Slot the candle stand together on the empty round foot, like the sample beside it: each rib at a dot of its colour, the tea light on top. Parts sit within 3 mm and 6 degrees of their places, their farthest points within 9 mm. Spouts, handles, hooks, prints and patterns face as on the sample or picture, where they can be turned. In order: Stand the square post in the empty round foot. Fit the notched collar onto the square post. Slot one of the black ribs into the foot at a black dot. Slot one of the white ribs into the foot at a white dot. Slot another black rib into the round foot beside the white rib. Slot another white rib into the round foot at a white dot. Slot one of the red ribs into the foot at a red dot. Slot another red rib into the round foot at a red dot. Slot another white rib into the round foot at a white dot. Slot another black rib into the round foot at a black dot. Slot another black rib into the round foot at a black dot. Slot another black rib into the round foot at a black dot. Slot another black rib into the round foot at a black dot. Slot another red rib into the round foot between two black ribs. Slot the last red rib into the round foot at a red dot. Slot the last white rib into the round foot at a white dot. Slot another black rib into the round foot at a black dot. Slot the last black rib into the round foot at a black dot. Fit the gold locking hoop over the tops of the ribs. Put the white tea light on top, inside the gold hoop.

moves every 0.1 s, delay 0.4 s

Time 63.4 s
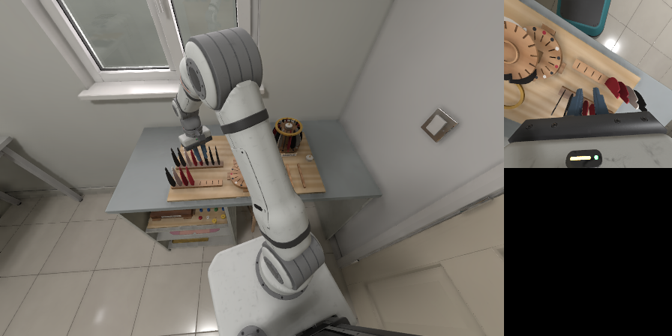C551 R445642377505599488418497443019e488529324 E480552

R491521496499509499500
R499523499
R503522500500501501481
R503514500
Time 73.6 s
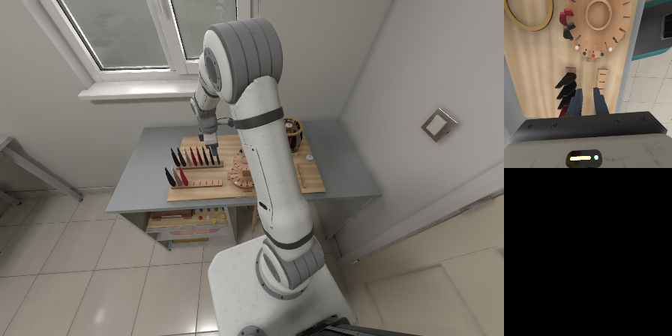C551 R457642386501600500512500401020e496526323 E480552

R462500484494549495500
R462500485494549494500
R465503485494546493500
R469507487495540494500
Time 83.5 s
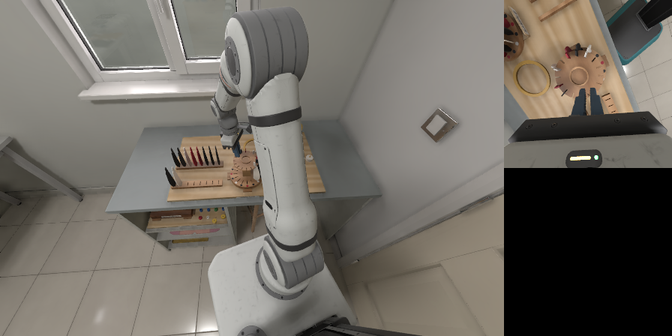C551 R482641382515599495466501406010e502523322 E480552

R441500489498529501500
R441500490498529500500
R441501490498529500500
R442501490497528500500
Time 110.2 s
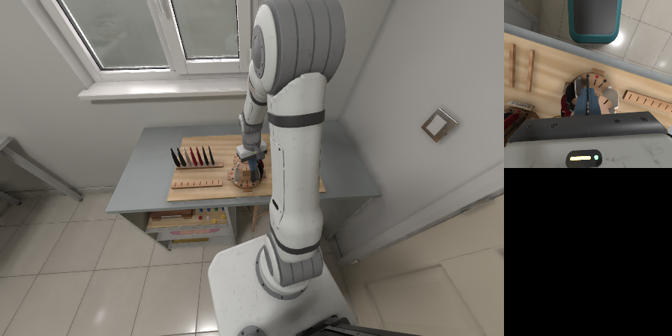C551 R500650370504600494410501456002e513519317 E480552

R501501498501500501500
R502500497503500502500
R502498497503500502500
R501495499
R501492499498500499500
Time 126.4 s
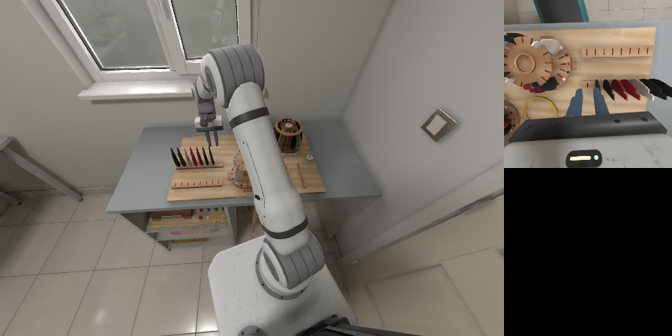C551 R454642399503598480401501488020e491538339 E480552

hold
hold
R501499500
hold
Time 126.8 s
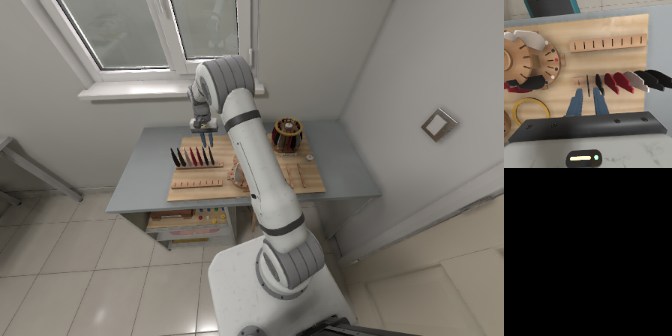C551 R449648402502598480400500492020e486544343 E480552

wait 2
R499505500
R499510501
R501515501
R504515501
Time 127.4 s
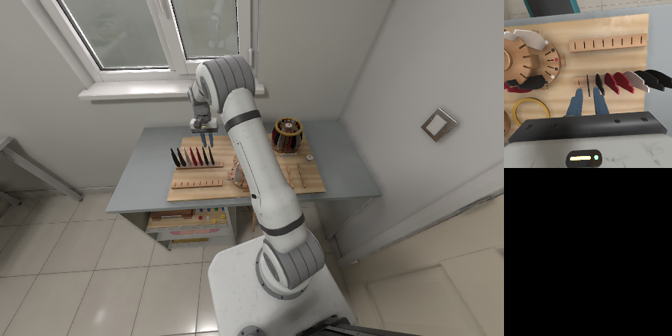C551 R449648402502598480400500492020e486544343 E480552

R504511500
R502504500500501500500
hold
R500499500500500500480
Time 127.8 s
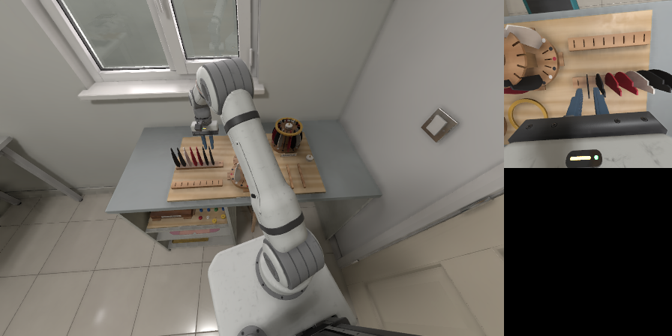C551 R449652403502598480400500492020e486546345 E480552

hold
hold
hold
hold
hold
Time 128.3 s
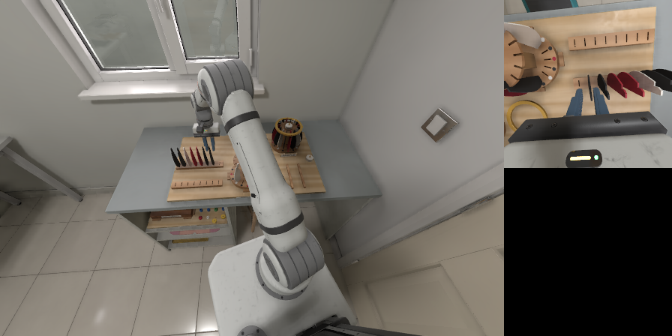C551 R450654403502598480400500493020e486547346 E480552

hold
hold
R500489500
R501478500500499500500
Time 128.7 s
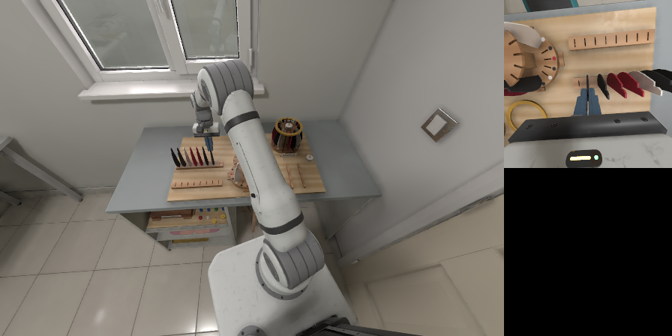C551 R450654403502598480400500492002e486547346 E480552

R506468501501492502500
R512465503502482504500
R521467505503469505500
R528474506504459506500
R531479507504453507500
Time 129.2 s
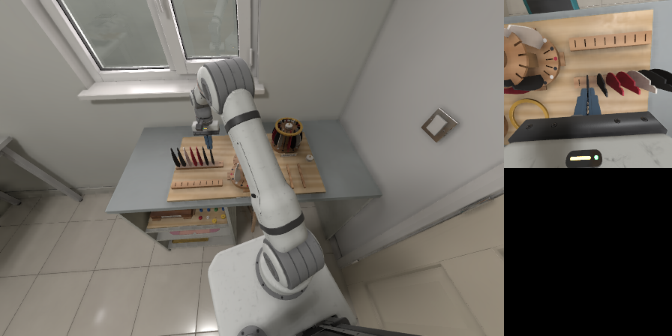C551 R450650403502598480400500492002e487545344 E480552

R532481507504452507500
R532481507504452505500
R532481507505452504500
R532481507505451504500
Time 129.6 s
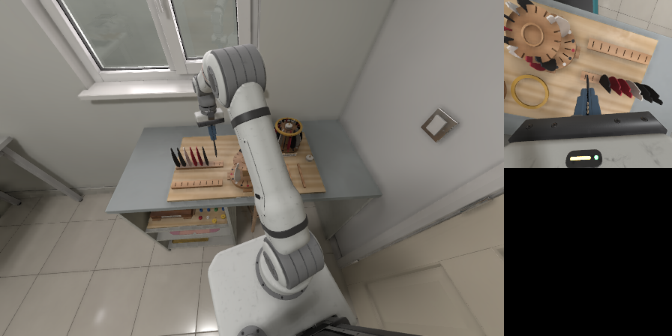C551 R458637405501599485412494453002e493538339 E480552

R532482507504451503500
R532483507504451502500
R531485507504452501500
R531487507504452501500
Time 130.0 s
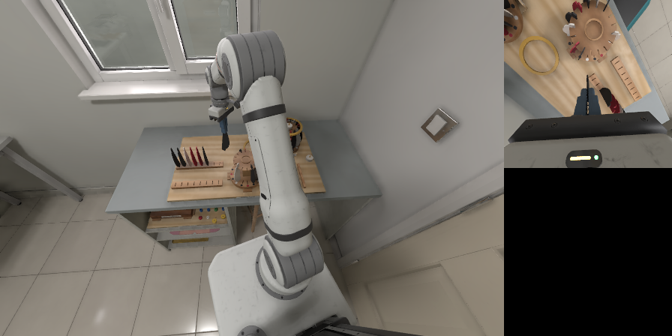C551 R471629408501600491462492408002e500532335 E480552

R531490506503451500500
R531494506502451499500
R529502504501453499500
R522520498501461499500
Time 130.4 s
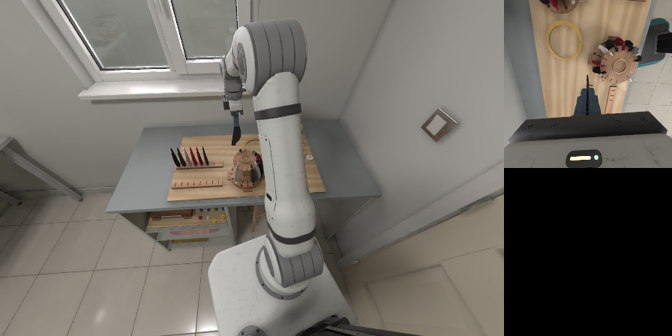C551 R484622410501600497531497405002e507527331 E480552

R514539491501472499500
R505549486500485499500
R499550485
R497543487500499500500
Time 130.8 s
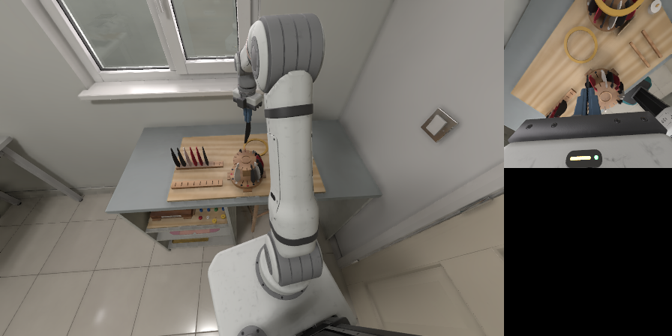C551 R497620413501600500584499446002e512525329 E480552

R497532489
R498517494
R499506497
hold
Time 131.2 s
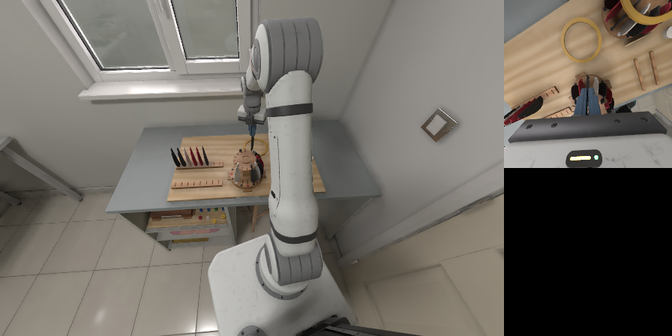C551 R500638408502600501596499470002e513528332 E480552

hold
hold
R499502497
R498505495
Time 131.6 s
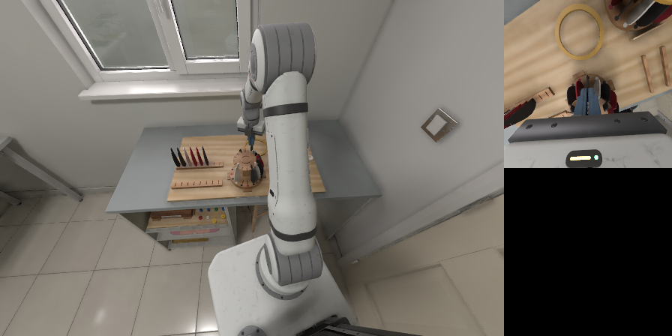C551 R499647405501600501596499471002e512529335 E480552

R498508495
R499509497
R500507499
hold
hold
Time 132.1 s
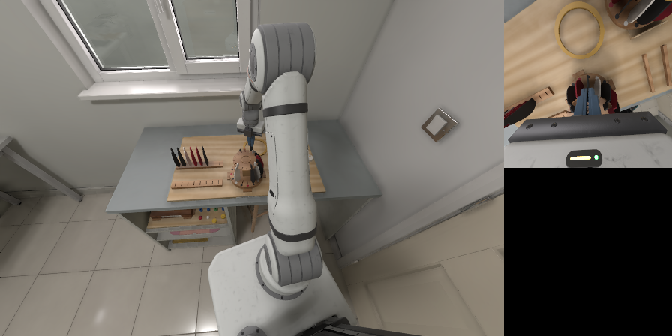C551 R498648404501600501596499471002e511529335 E480552

hold
hold
hold
R499500499501500499500
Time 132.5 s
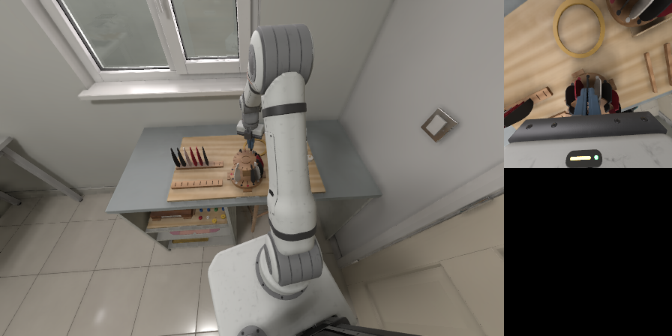C551 R498650404501600501596499471002e511530336 E480552

R498500498502500499500
R498500497503500499500
R499500497503500499500
R499500497503500500500
hold
R500500499
hold
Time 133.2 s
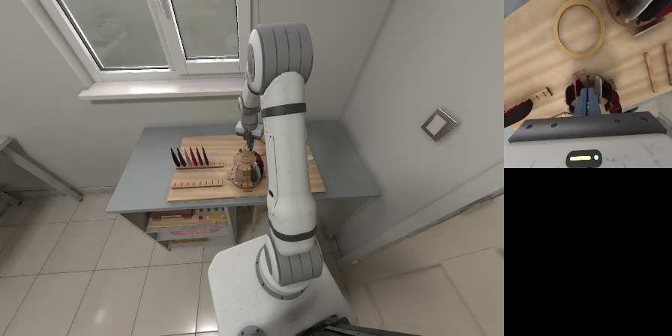C551 R498650403503600504596498471002e510529334 E480552

hold
hold
hold
hold
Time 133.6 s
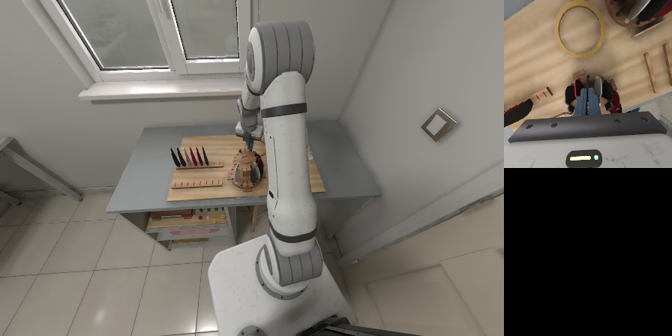C551 R498650402503600506596499471002e510528333 E480552

R501500502498500500500
R501501503497500501500
R501501503
hold
hold
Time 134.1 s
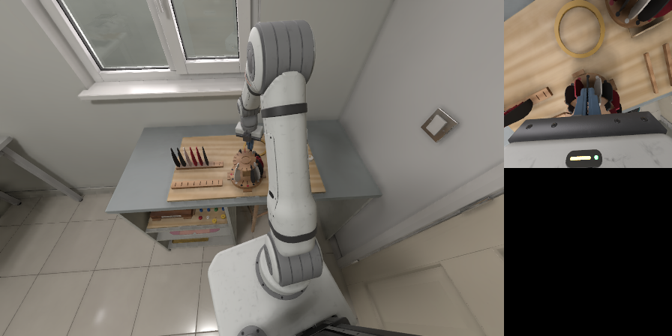C551 R498650402503600506596499471002e510528333 E480552

hold
hold
hold
hold
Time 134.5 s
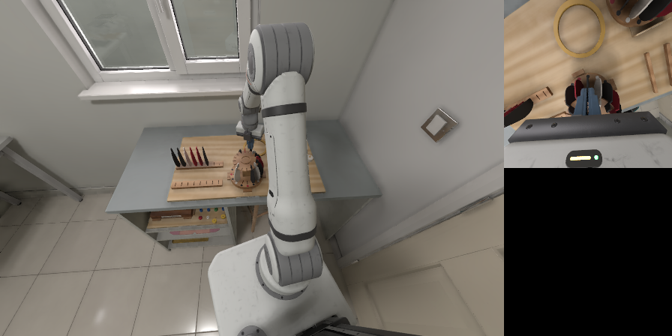C551 R498650403502600503596499471002e511529335 E480552

R500500500
R500500499501500500500
R499500497503500499500
R499500496504500499500
R499500497503500499500
R499500498
R499500499501500500500
hold
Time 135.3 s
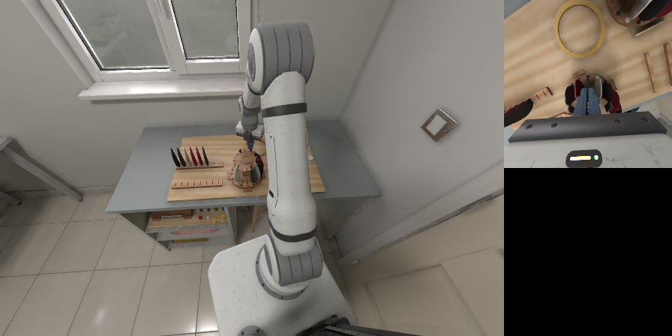C551 R498650402503600505596499471002e510529334 E480552

hold
R500500500
hold
R499501497502500500500
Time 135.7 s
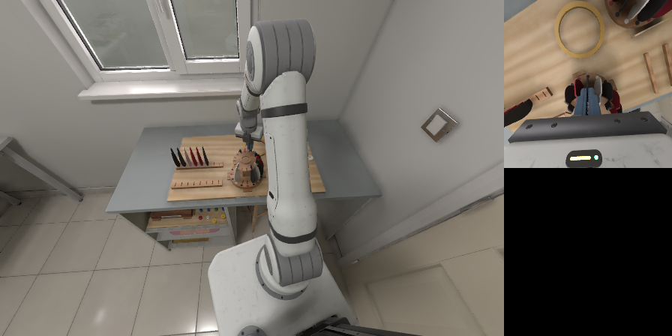C551 R497650402504600508596499471002e510528332 E480552

R499503495505500499500
R498506493507500498500
R498508494506499498500
R499508496
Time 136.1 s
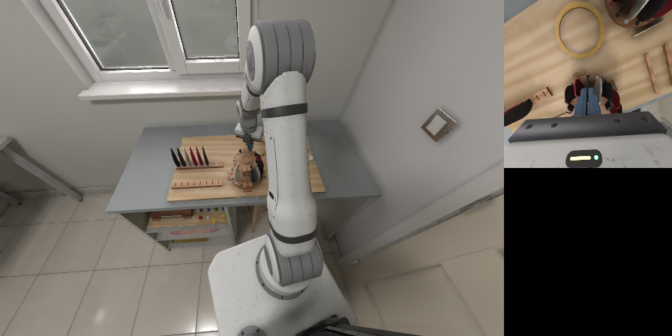C551 R497650401504600509596499471002e510528332 E480552

R499506498501500500500
R500505499
hold
R500502500
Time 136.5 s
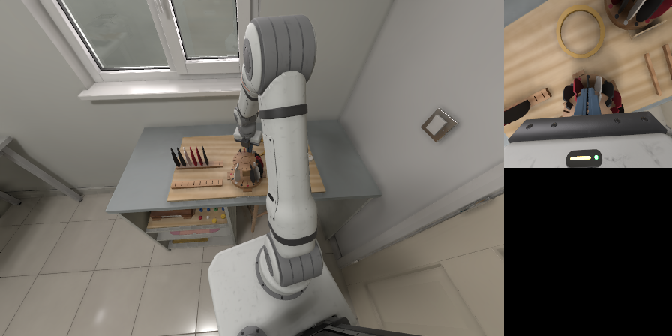C551 R497652399506598517596499471002e509526329 E480552

R500500500
hold
hold
R500500499500500500510
R500500500500500500507
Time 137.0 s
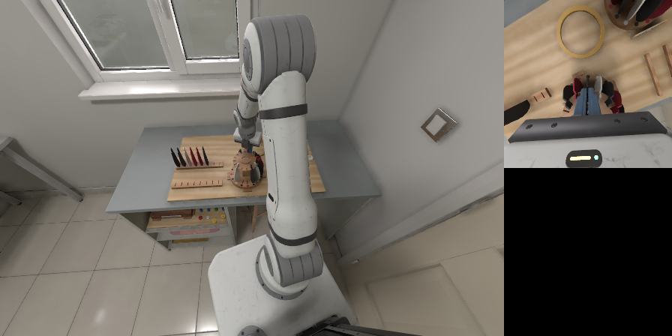C551 R497652399506598518596499471002e509526329 E480552

hold
hold
hold
hold
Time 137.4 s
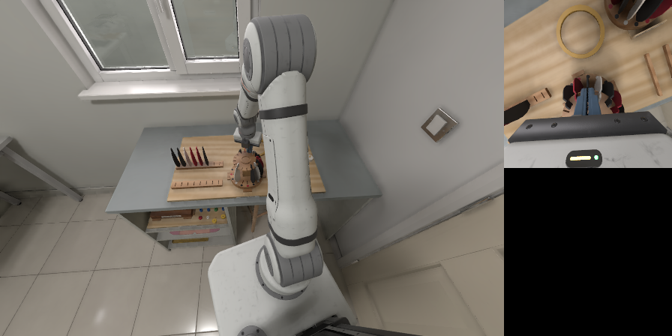C551 R497652399506598518596499471006e509526329 E480552

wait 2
R500486500
R498474500500502500500
R489472500499515503500
R478480501497530505500
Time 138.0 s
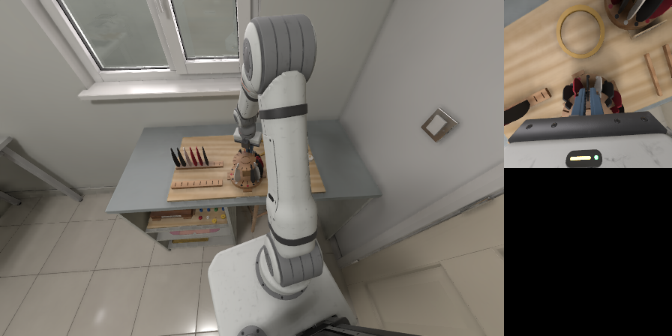C551 R497652399506598518596499471008e509526329 E480552

R470490503496541507500
R467497502496546507511
R467500501496548506500
R466500502495549505500
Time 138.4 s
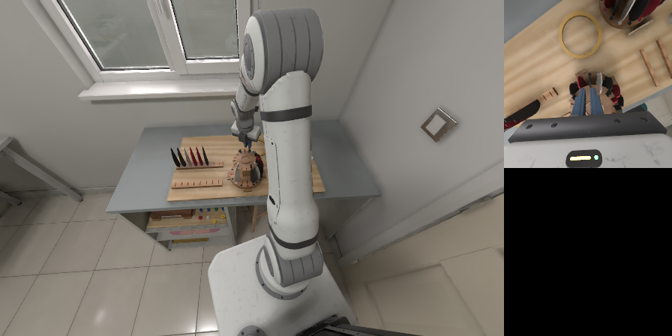C551 R494643399506599516591501458008e509523325 E480552

R466501502495549504500
R466501502496549503500
R466500502495549501500
R466500502495549500500
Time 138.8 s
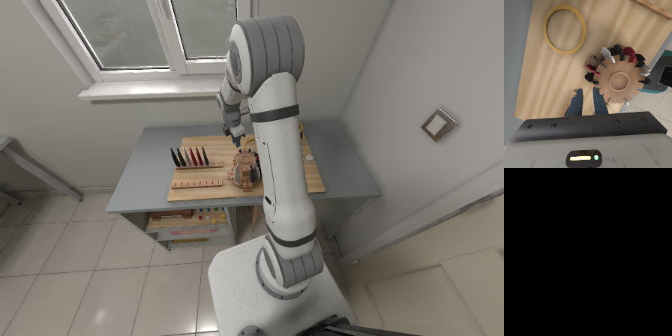C551 R480642400505600507546504411019e504526327 E480552

R466501502495549499500
R466500501495549498500
R466500502495549497500
R466501502495548496500
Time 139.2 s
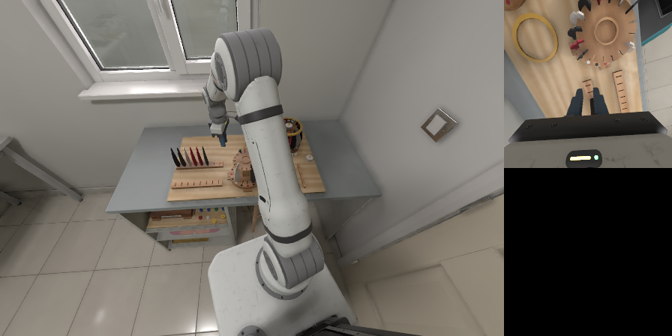C551 R466642401504600497477498403019e497531333 E480552

R468503502495546495500
R471506501495542495500
R480515501496530496500
R489522501498517498500
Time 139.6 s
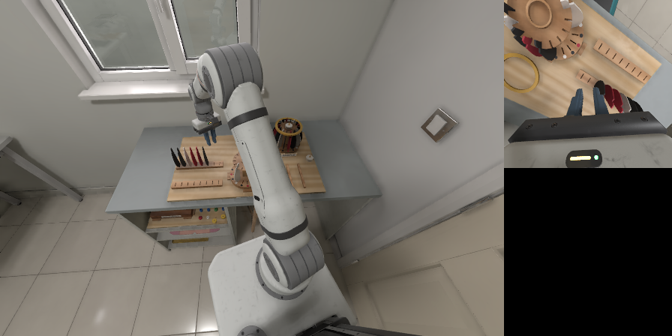C551 R452642402503599488419495441019e490537338 E480552

R498525500499507499500
R503522500500503500481
R504514500
hold
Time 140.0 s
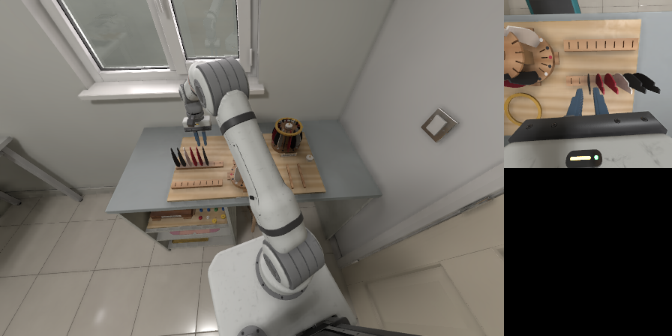C551 R442646402502598480401500488019e483545343 E480552

hold
hold
R500500500
hold
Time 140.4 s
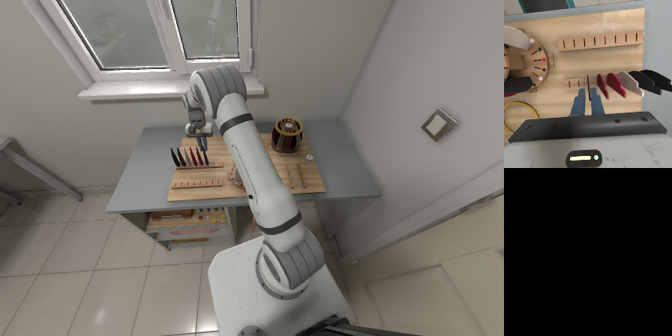C551 R442654402502598480400500493006e482549345 E480552

hold
R500489500
R500478499
R505467495501501500500
R511462488502503499500
R521464478504506499500
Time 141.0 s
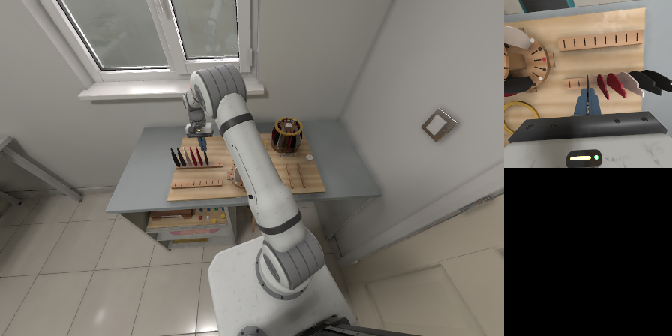C551 R442654402502598480400500493002e482549346 E480552

R529469469505508499500
R534473464506509499500
R535474464506509499500
R535475464505509499500
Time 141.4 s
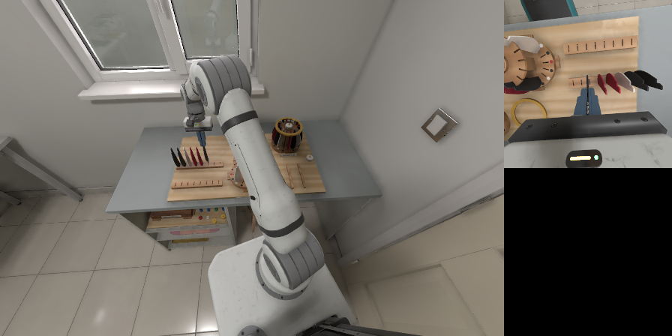C551 R444642400502598482400501495002e485542340 E480552

R535475464505509500500
R535477463505509500500
R535479462504509499500
R536486461502509499500
